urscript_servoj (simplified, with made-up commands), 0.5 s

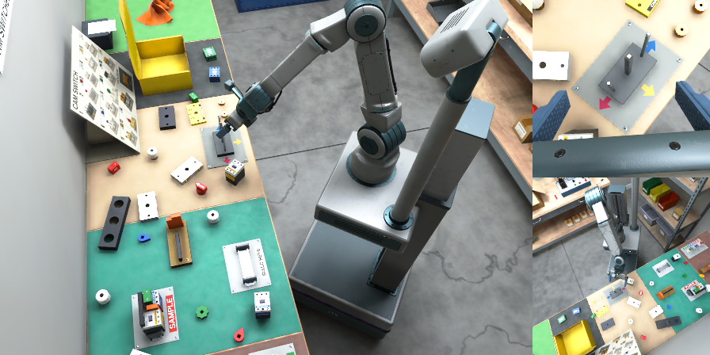R joints 21 16 46 128 110 -29 89, 525 107 167, 53 -9 -84, -14 -99 2, 110. Torso joints 532. Base. Camera -8 943 1263, 25 -52 -82, -90 -44 0
servoj([0.3683, 0.2801, 0.8082, 2.2327, 1.9157, -0.5127, 1.5537])
rq_move(0)
set_torso([0.532])
set_base([0.000, 0.000, 0.0000])

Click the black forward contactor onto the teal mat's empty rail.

servoj([0.3973, 0.4582, 1.1136, 2.1812, 1.9911, -0.7842, 1.6593])
set_base([0.000, 0.000, -0.0002])
